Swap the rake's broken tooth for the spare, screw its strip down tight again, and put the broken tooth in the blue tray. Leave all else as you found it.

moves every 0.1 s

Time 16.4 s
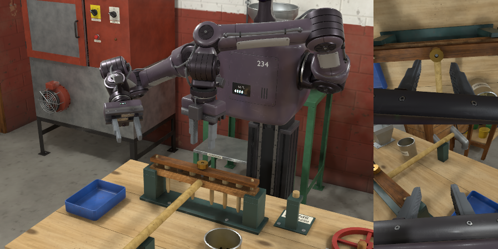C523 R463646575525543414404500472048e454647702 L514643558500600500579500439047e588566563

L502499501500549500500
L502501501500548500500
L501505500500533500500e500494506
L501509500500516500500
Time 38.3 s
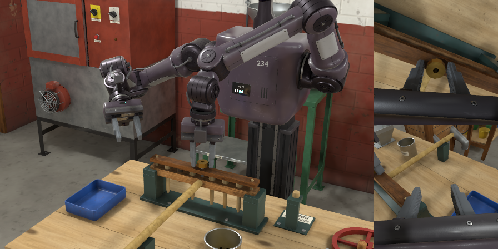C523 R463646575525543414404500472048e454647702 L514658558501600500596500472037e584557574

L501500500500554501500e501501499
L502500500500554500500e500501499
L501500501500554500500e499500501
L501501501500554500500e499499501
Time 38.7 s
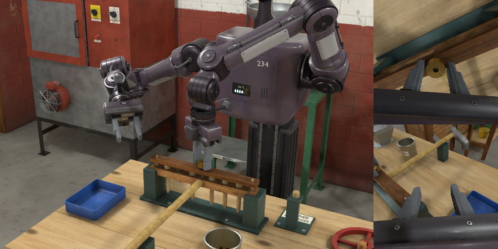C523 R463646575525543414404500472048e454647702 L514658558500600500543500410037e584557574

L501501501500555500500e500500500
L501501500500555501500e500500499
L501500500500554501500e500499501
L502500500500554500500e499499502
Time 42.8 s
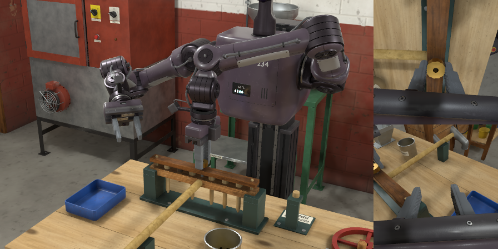C523 R463646575525543414404500472048e453647702 L514658558500600500542500591027e587570560

L501500500500446500500e499501499
L501500500500446500500e499502499
L501500500500445500500e499500501
L501500500500449500500e500501500
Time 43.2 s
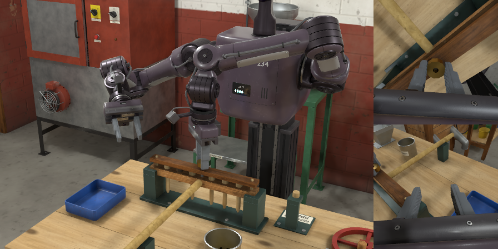C523 R463646575525543414404500472048e454647702 L514658558500600500461500592027e587570560

L502500500500469500500
L502500501500489500500
hold
L501500501
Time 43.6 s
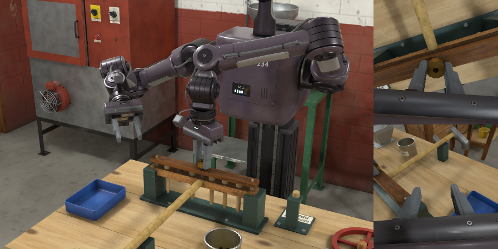C523 R463646575525543414404500472048e454647702 L514658558500600500436500577027e587571560

L501500501500501500510
hold
hold
hold
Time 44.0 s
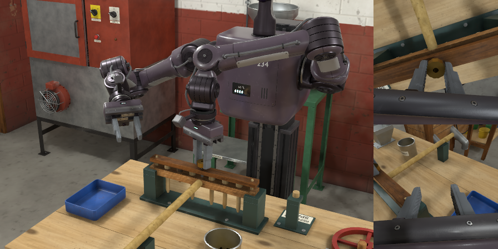C523 R463646575525543414404500472048e454647702 L514658558500600500437500578029e587571560

hold
hold
L502501500500503500500
L502501500500523500500
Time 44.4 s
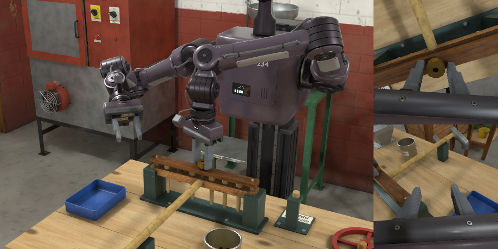C523 R463646575525543414404500472048e454647702 L514658558500600500442500582037e587571560

L501501500500544500500e499490508
L501501501500553500500
L501500501500554500500
L501500501500554500500e498487511
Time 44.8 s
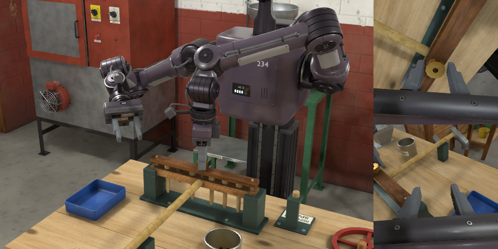C523 R463646575525543414404500472048e453647702 L514658558500600500519500598037e586567563

L501501500500554500500
L502500500500554500500e498487513
L502500501500554500500
L501500501500555500500
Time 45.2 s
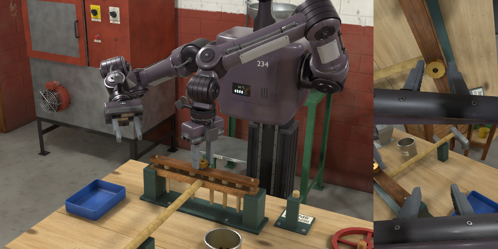C523 R463646575525543414404500472048e454647702 L514658558501600500585500552037e585561569

L501501500500555500500e496488514
L501501500500554500500
L502500501500554500500e499495508
L502501501501554501500e501500501
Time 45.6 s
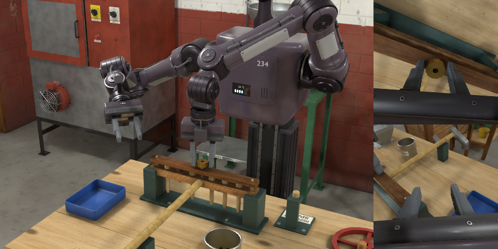C523 R463646575525543414404500472048e454647702 L514658558501600500596499471037e584557574

L501501500501554501500e500501499
L501500500500554500500e499500500
L501500501500554500500e499500501
L501500501500554500500e500500500
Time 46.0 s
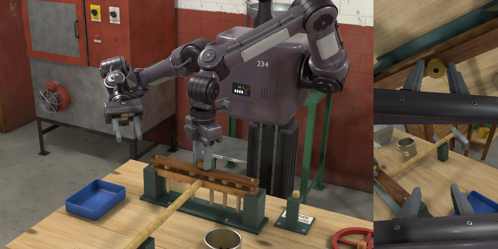C523 R463646575525543414404500472048e453647702 L514658558501600500543500410037e584556574

L501501500500554500500e500500499
L501501500500554501500e500501498
L501501500500554500500e500500499
L502500501500555500500e499500501
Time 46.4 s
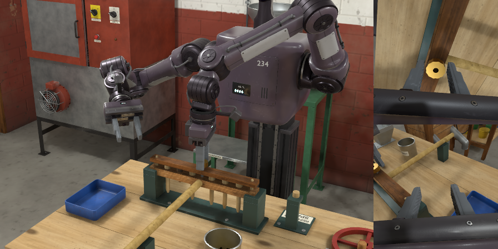C523 R463646575525543414404500472048e454647702 L514658558500600500472500404037e584556574

L501500501500555500500e500500500
L501501500500554500500e500501500
L501501500500554500500e500500501
L502500500500554500500e499499502
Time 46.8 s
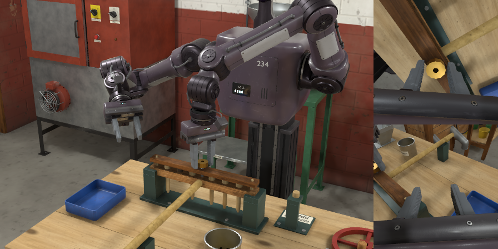C523 R463646575525543414404500472048e453647702 L514658558500600500406500466037e584556575

L502500501500550500500
L501501501500531500500
L501501501500511500500
hold
